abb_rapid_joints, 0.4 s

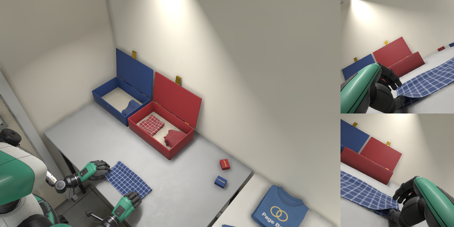R joints 9 50 -60 128 -62 -58 103, 420 -91 30, 70 18 -69, 71 -4 70, 21, tips 15 29 124, 21 65 126, 4 65 125, -12 65 122, -28 67 109. L joints 50 60 -101 128 -56 -69 119, 422 105 33, 69 -24 -68, -70 3 -72, 20, tips 15 -29 124, 21 -64 125, 4 -65 125, -13 -65 121, -27 -67 110. Torso joints 227. Base. Camera 136 -615 1205, 50 47 -73, 68 -73 -1
T_ROB_R: MoveAbsJ [9.4,49.9,-59.8,127.7,-61.8,-58.5,102.7], vmax, fine, tool0;
T_ROB_R: g_MoveTo 20.9;
T_ROB_R: Set_thumb [15.0,28.9,124.0];
T_ROB_R: Set_index [20.8,64.7,125.6];
T_ROB_R: Set_middle [4.2,64.9,125.3];
T_ROB_R: Set_ring [-12.1,64.6,121.6];
T_ROB_R: Set_little [-27.7,66.6,109.3];
T_ROB_L: MoveAbsJ [50.2,60.2,-101.3,128.4,-56.3,-69.2,119.1], vmax, fine, tool0;
T_ROB_L: g_MoveTo 20.2;
T_ROB_L: Set_thumb [14.9,-29.3,123.9];
T_ROB_L: Set_index [21.1,-64.3,125.0];
T_ROB_L: Set_middle [4.3,-64.6,125.0];
T_ROB_L: Set_ring [-12.7,-64.7,121.3];
T_ROB_L: Set_little [-27.3,-66.9,109.5];
Set_torso [227.1];
Set_base [0.0,0.0,0.0];

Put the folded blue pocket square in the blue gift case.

T_ROB_R: MoveAbsJ [7.7,50.6,-60.4,129.3,-63.5,-59.7,102.9], vmax, fine, tool0;
T_ROB_R: g_MoveTo 21.2;
T_ROB_R: Set_thumb [15.4,28.2,124.2];
T_ROB_R: Set_index [20.7,64.6,125.6];
T_ROB_R: Set_middle [4.6,65.3,125.2];
T_ROB_R: Set_ring [-12.1,64.7,121.6];
T_ROB_R: Set_little [-27.4,66.3,109.0];
T_ROB_L: MoveAbsJ [48.9,60.9,-101.9,130.0,-58.0,-70.5,118.8], vmax, fine, tool0;
T_ROB_L: g_MoveTo 20.1;
T_ROB_L: Set_thumb [14.9,-29.4,123.9];
T_ROB_L: Set_index [21.0,-64.5,124.5];
T_ROB_L: Set_middle [4.3,-64.9,124.8];
T_ROB_L: Set_little [-27.3,-67.0,109.5];
Set_base [-0.2,0.2,0.0];
